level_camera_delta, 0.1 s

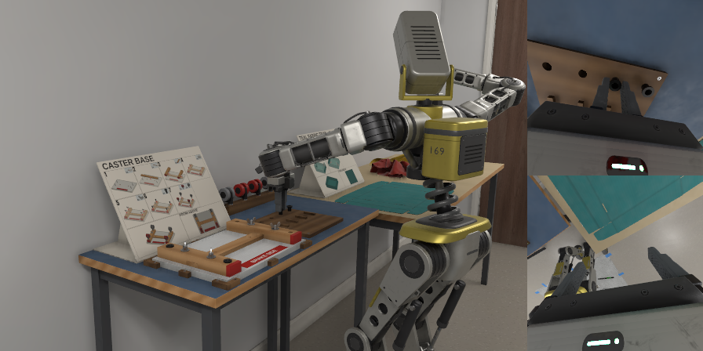R 644 188 1992, 0 100 0, 78 0 63, 110. L 63 468 1780, 0 100 0, 57 0 82, 21. Base. Camera 506, 0 19 98, 100 0 0

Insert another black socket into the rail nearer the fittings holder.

R500500500 L499482499500500500479 B500500500
